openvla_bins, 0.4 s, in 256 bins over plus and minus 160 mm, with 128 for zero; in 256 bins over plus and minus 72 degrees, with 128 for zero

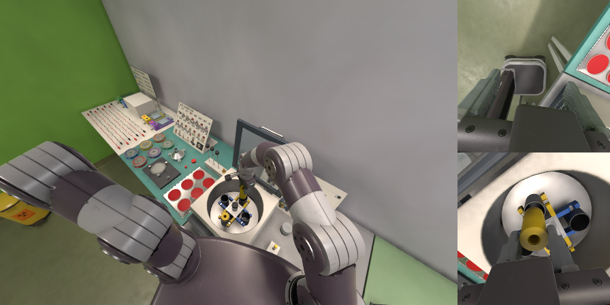R 80 184 791, 0 69 73, 46 65 -61, 39. L -424 307 624, -1 68 73, 43 -66 62, 94. Base. Camera 1733, 0 -68 -73

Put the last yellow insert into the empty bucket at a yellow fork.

131 135 134 128 128 128 96 128 128 128 128 128 128 255 128 128 128
